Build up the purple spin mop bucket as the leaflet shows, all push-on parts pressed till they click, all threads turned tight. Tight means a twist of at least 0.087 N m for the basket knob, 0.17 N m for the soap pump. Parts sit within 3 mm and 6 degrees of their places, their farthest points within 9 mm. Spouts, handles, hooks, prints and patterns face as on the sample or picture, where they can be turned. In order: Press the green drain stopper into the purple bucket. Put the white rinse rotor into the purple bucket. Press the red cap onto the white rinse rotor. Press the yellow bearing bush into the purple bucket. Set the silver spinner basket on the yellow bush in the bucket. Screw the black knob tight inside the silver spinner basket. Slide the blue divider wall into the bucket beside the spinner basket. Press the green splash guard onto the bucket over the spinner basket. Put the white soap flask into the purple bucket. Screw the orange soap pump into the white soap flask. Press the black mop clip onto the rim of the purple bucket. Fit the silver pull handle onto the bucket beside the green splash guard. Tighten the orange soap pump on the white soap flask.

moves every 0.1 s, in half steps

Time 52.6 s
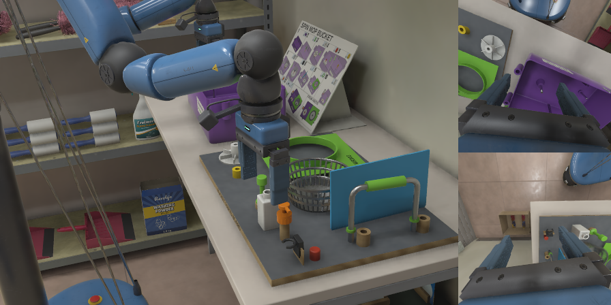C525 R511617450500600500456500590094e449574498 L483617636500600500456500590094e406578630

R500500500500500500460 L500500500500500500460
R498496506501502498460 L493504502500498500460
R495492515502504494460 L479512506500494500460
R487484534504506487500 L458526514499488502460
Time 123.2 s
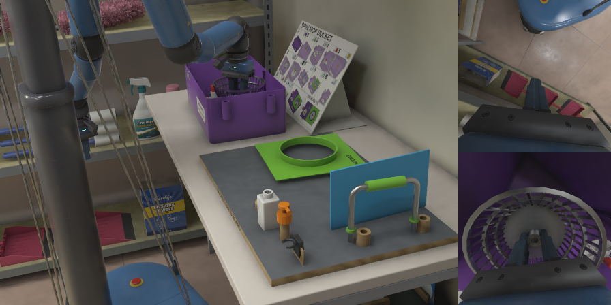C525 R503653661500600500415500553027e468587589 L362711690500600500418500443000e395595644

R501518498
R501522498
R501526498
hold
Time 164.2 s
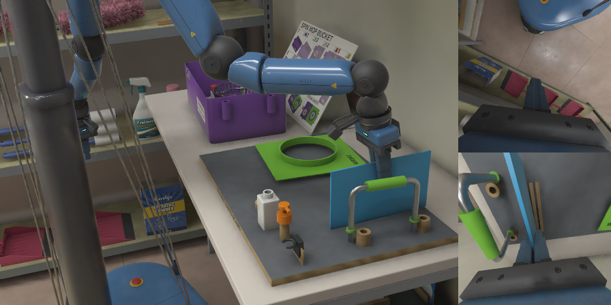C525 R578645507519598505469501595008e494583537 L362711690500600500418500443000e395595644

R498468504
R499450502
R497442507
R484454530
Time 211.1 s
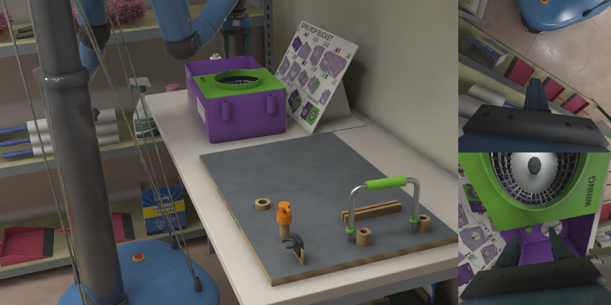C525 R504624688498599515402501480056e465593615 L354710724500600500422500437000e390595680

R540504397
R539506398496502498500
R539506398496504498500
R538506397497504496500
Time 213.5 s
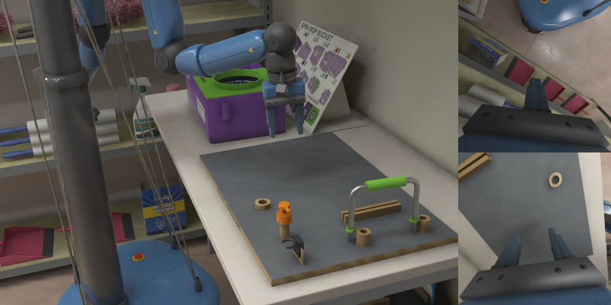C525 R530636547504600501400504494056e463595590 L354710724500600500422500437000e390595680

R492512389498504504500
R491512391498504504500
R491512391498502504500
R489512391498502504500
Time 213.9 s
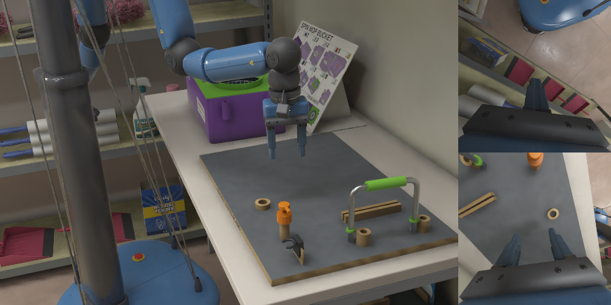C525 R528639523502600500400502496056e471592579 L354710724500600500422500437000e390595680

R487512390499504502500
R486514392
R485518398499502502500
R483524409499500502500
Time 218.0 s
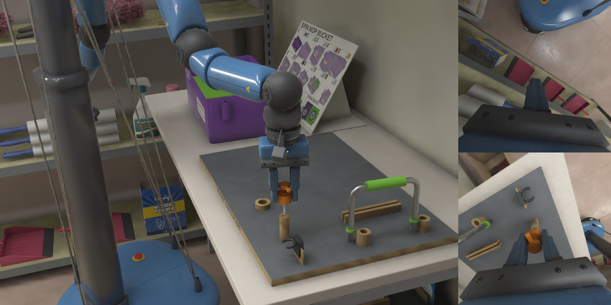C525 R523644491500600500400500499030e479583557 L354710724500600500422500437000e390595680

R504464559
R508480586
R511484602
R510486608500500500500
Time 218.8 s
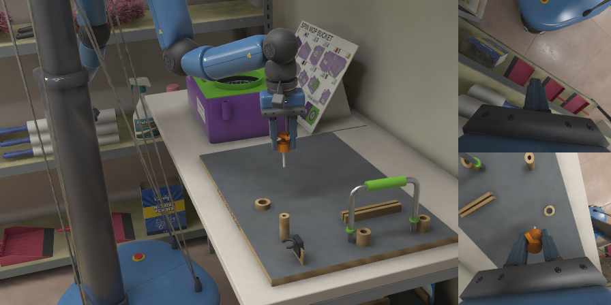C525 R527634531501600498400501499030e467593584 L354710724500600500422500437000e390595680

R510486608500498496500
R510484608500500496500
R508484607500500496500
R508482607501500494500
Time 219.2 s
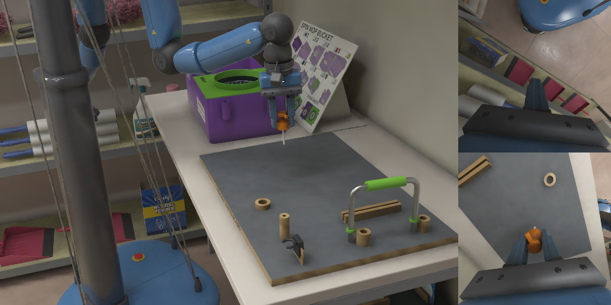C525 R529631555504600497400504498030e459595593 L354710724500600500422500437000e390595680

R508482607501500494500
R506480606501498494500
R506478606502498492500
R503478607504500493500
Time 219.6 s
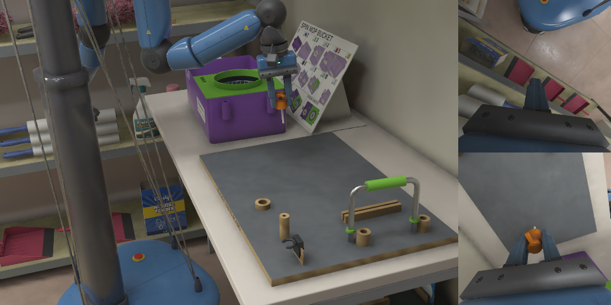C525 R530626579510599497401510497030e451595597 L354710724500600500422500437000e390595680

R503480608506500494500
R503480608507498492500
R500478609508498493500
R495480609509500496500
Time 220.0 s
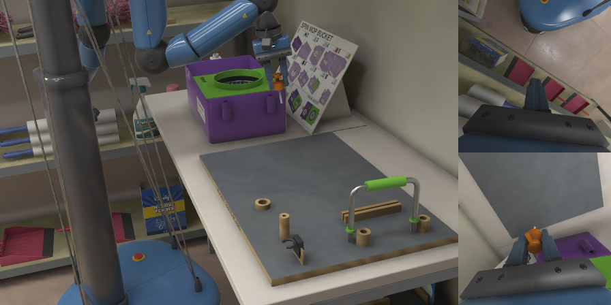C525 R530621602515599501401515497030e448595596 L354710724500600500422500437000e390595680

R495482609509500496500
R493482610509498496500
R490482611511498497500
R485486610511498497500
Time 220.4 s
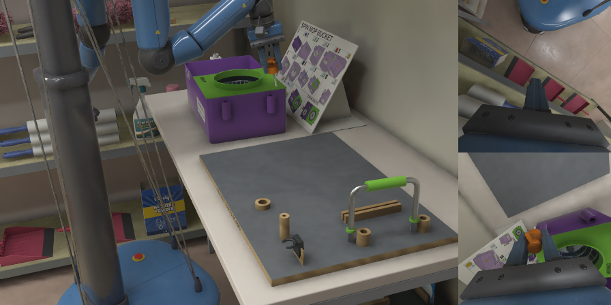C525 R528617626518598507402518497030e451595596 L354710724500600500422500437000e390595680

R482488609510498499500
R479490609511498501500
R478492611510498503500
R475494609508498502500
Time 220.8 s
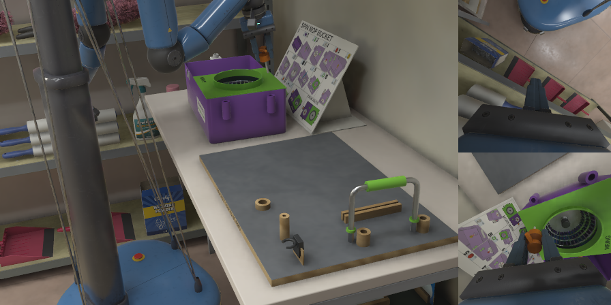C525 R523615650518597513402519497030e457595599 L354710724500600500422500437000e390595680

R473496608507498504500
R469498608506500506500
R467498607506500506500
R465500606506498506500
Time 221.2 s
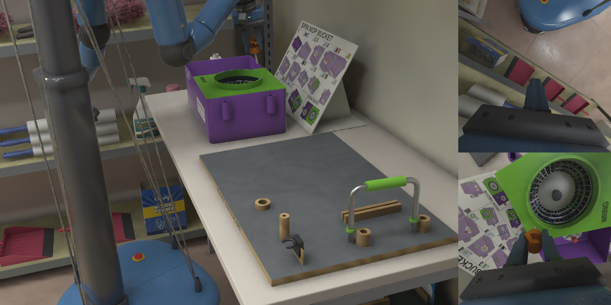C525 R516614673515597517401516497030e463594608 L354710724500600500422500437000e390595680

R463502605503498506500
R460502603501498507500
R458502602499498506500
R458504602499500506500
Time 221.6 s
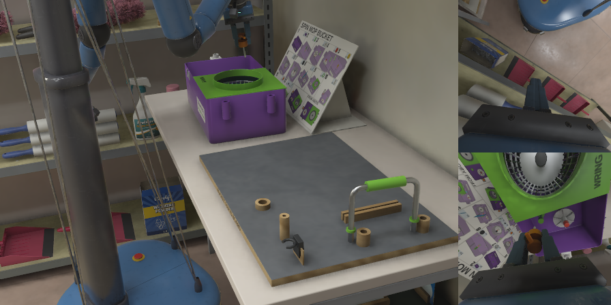C525 R507615696510598517401511496030e467591622 L354710724500600500422500437000e390595680

R456504601496500507500
R454504598494498506500
R452504597494498506500
R452506597492500507500
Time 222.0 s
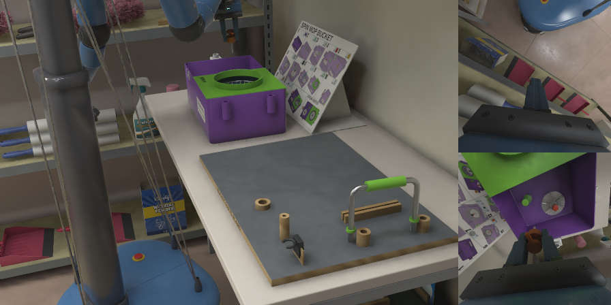C525 R497616718506599513400506495030e468584639 L354710724500600500422500437000e390595680

R451506594489500508500
R450510589487500507500
R454514580486498504500
R466514559490498501500
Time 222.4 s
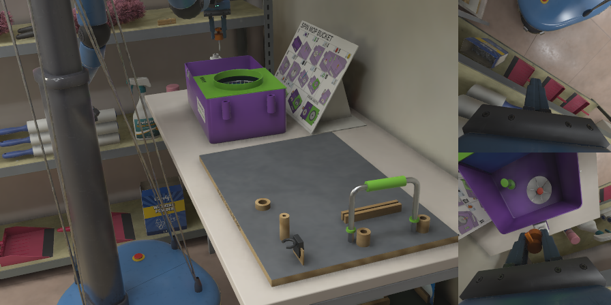C525 R487618737501600503400501494030e468570658 L354711724500600500422500437000e390595680

R479510534495500502500
R491506513
hold
hold
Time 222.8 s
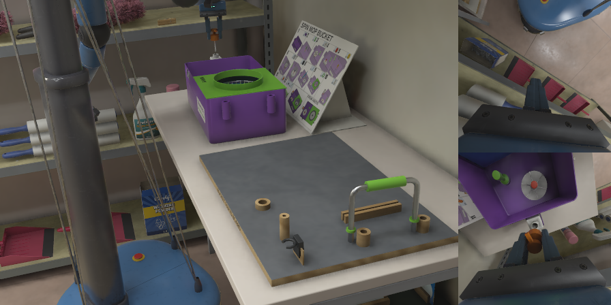C525 R483620742500600500400500494030e467565663 L354711724500600500422500437000e390595680

hold
hold
hold
R499510502
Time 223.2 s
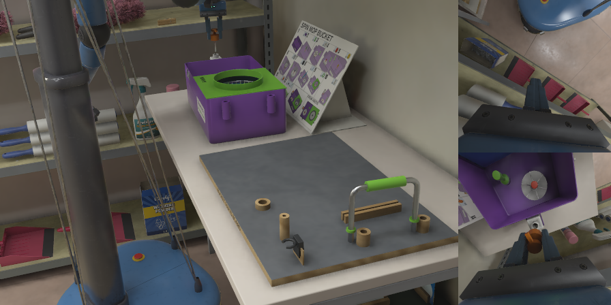C525 R484620742500600500400500494030e467565663 L354711724500600500422500437000e390595680

R500524500
R500544500
R500560500497500501500
R500550500
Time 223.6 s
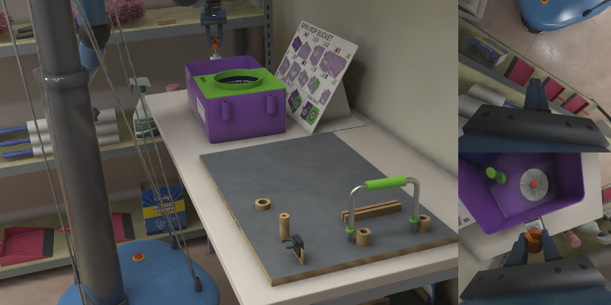C525 R483629742500600499400500494030e467563664 L354710724500600500422500437000e390595680

R500532500
R499518502
R500510500501500498500
R498508499503500490500
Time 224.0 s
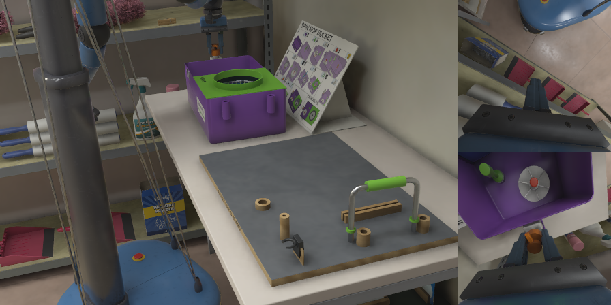C525 R483634742500600499400500494030e467562665 L354710724500600500422500437000e390595680

R499514497506500485500
R503516499512500495500
R505516498513500509500
R505516498504498518500
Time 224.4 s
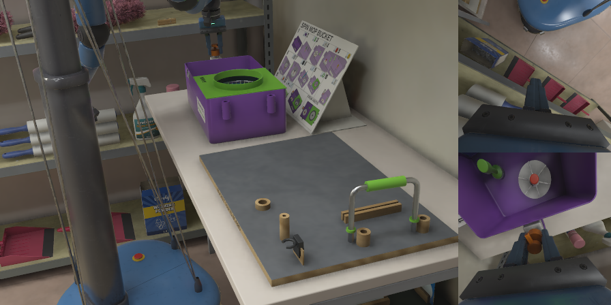C525 R483634742502600507400502494030e466567661 L354710724500600500422500437000e390595680

R501514498491498520500
R500512500482500513500
R500508500478500502500
R498508499482500490500
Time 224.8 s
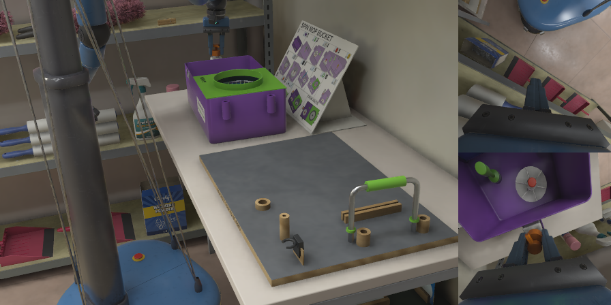C525 R484635742494600496400494494030e470556669 L354710724500600500422500437000e390595680

R498508499490500481500
R499510497502498480500
R499510497512498486500
R500508496515500492500
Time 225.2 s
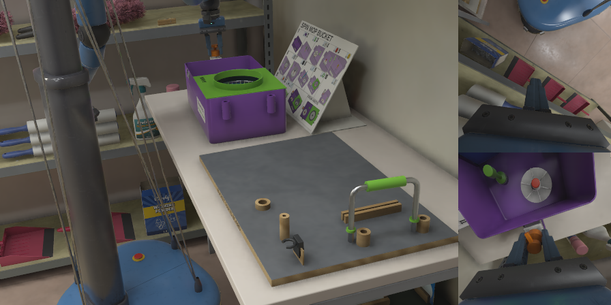C525 R483635742506600497400505493030e466560667 L354711724500600500422500437000e390595680

R504506497507500504500
R504504502500500512500
R501502503499500511500
R500502500
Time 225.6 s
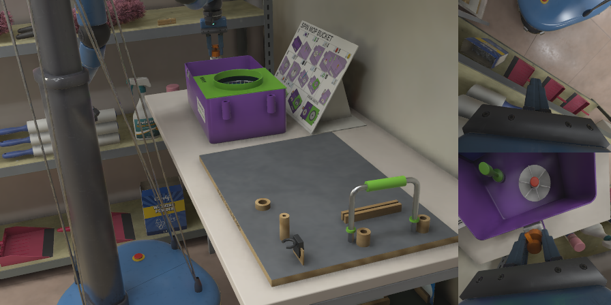C525 R484635742501600499400501494030e467562665 L354710724500600500422500437000e390595680

hold
hold
R498504499500544500500
R498504499500588500500
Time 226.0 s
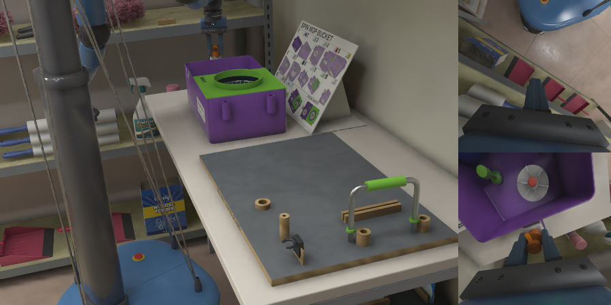C525 R484635742501600500400501507030e467562665 L354710724500600500422500437000e390595680

R500502500499602502500
R500502500499602502500
R500502500500604500500
R498502499503604499500
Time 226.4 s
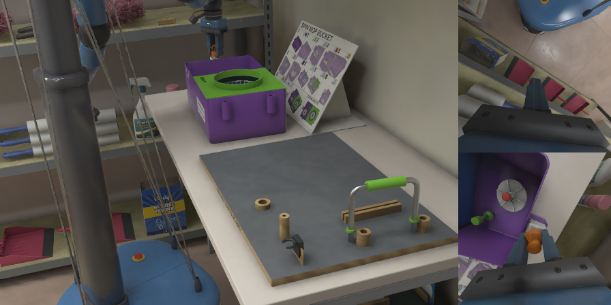C525 R484635742500600499434501575030e468562666 L354710724500600500422500437000e390595680

R500502500503602499500
R499502502500602500500
R501502503500602500500
R501502503501602498500
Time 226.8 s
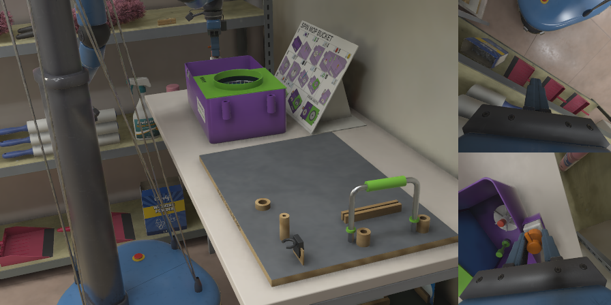C525 R483635742500600498506502600030e468561666 L354710724500600500422500437000e390595680

R502500501501604498500
R502500501504602497500
R500500500501602498500
R499500502501602498500
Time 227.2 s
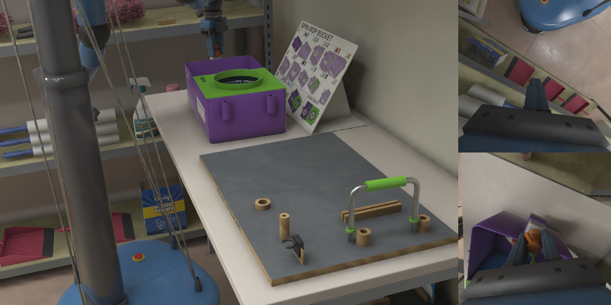C525 R483636742499600499575501566030e468562665 L354710724500600500422500437000e390595680

R502500501501602498500
R502500501501596498536
R502500501499560497500
hold
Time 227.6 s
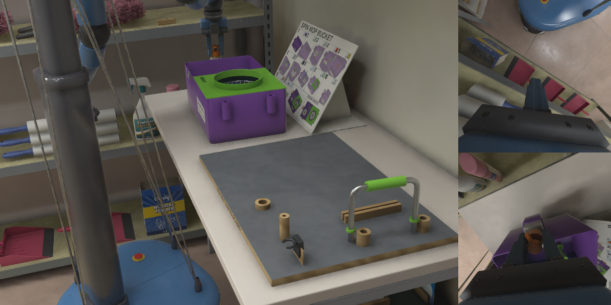C525 R483636742500600499600500508040e468562665 L354710724500600500422500437000e390595680

hold
hold
hold
R498500499500494500500
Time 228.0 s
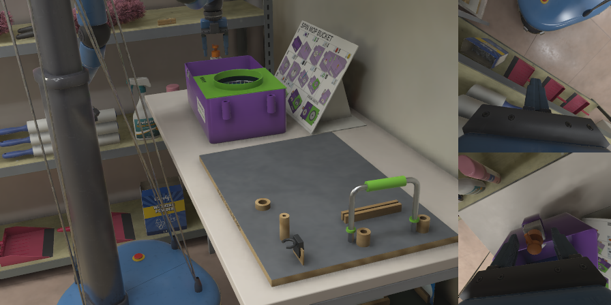C525 R484636742500600499600500507066e467562665 L354710724500600500422500437000e390595680

R500500500502456501500
R500500500502418501500
R500500500500402500500
R500498500500398500500
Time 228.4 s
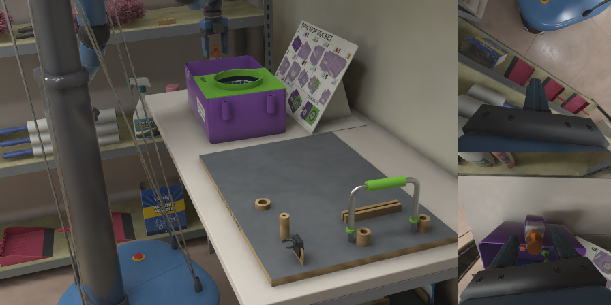C525 R483636742500600500583500555066e467563665 L354710724500600500422500437000e390595680

R500498500499396502500
R500500500499398502500
R500500500500398500500
R499500497500398500500
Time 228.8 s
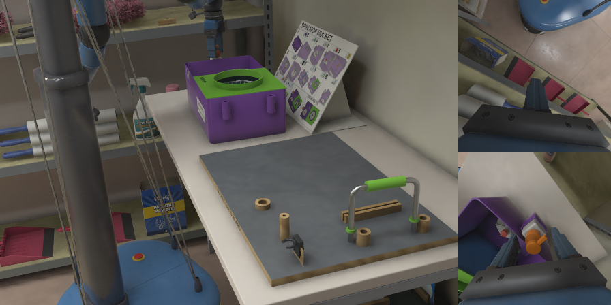C525 R484636742500600500519500598066e467562665 L354710724500600500422500437000e390595680

R499500497500398500500
R500500500500398500500
R500498500499398502500
R500498500499398502500
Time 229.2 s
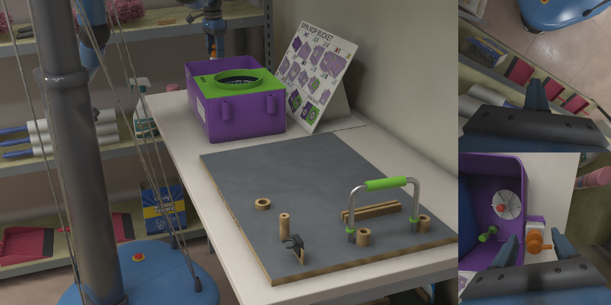C525 R483636742500600499445501583066e467562665 L354710724500600500422500437000e390595680

R500500500500398500500
R500500500500396500482
R500500500500398500500
R500500500499406502500
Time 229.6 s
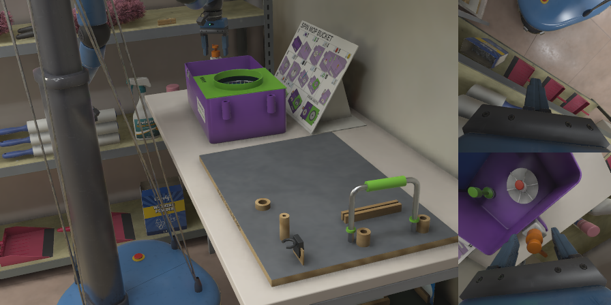C525 R484636742500600499402501520066e467562665 L354710724500600500422500437000e390595680

R500500500499440502500
hold
hold
R499500497500500500479
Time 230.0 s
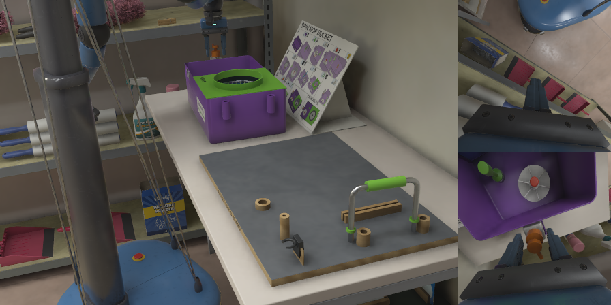C525 R484636742500600499400500493048e468562666 L354711724500600500422500437000e390595680

hold
hold
R500498500
hold
hold
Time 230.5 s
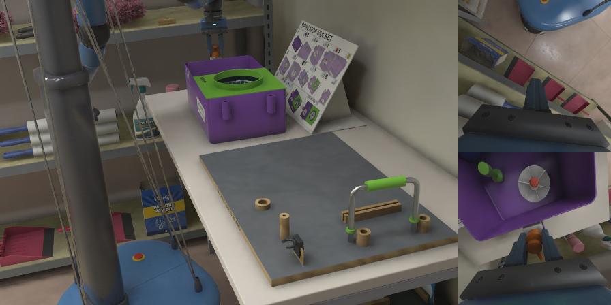C525 R483636742500600499400500493031e467562665 L354711724500600500422500437000e390595680

R500500500501544498500
R500500500501588498500
R500500500500602500500
R500500500500602500500
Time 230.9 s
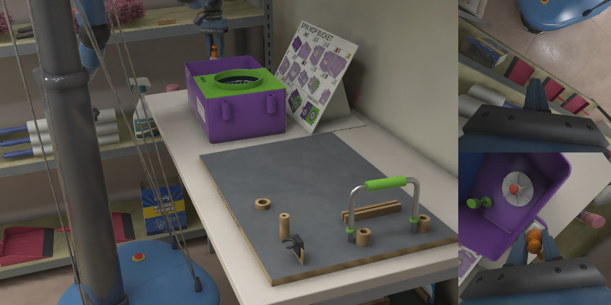C525 R483636742500600499415500553031e468562665 L354710724500600500422500437000e390595680

R500500500501602498500
R500500500501602498500
R500500500500602500500
R500500500500604500500
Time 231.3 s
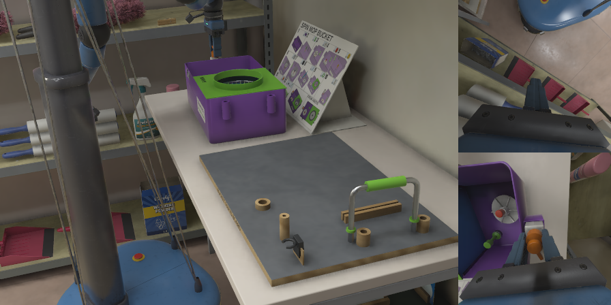C525 R483636742500600499477500597031e468562665 L354710724500600500422500437000e390595680

R500500500500604500500
R500500500500602500500
R500500500498602499500
R499500502499602497500
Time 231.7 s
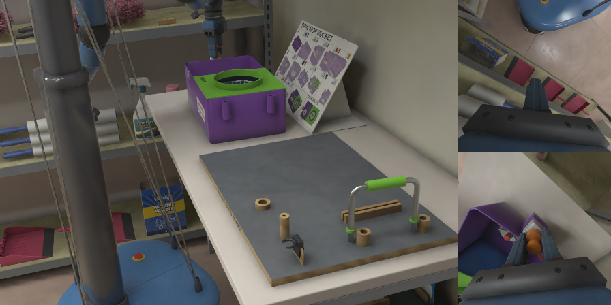C525 R484636742500600499553501585031e468562665 L354710724500600500422500437000e390595680

R500500500501602498500
R500500500500602500500
R500500500500604500500
R500500500501596498535
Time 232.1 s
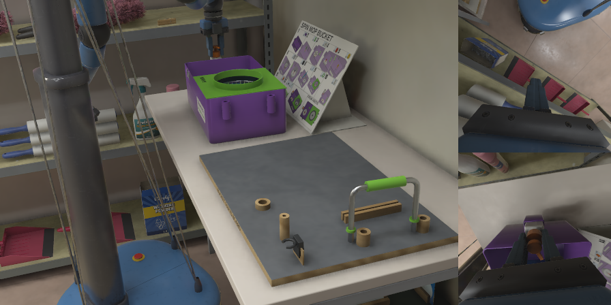C525 R484636742500600499597500524031e468562665 L354710724500600500422500437000e390595680

R500500500501558498500
R500500500500520500500
hold
hold
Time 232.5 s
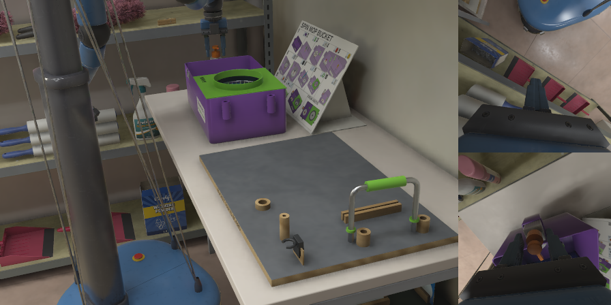C525 R484636742500600500600500507053e467562665 L354710724500600500422500437000e390595680

hold
hold
hold
R500498500500492500500
R500500500500454500500
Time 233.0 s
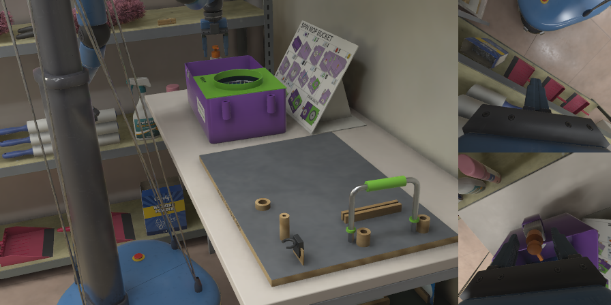C525 R484636742500600500600500509066e467562665 L354710724500600500422500437000e390595680

R500500500500416500500
R498500499500398500500
R498500499499394502500
R500500500499394502500
